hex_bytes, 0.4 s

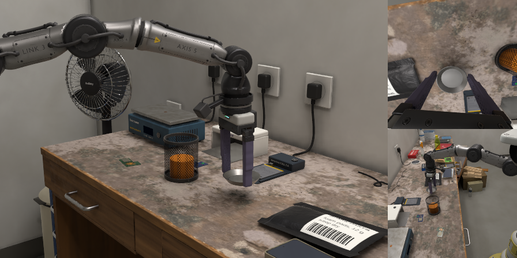R 90 391 1022, 3 100 2, -44 0 90, 77. Camera 448, 0 28 96, 100 0 0

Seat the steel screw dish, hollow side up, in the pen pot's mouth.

88597B46180080080011D
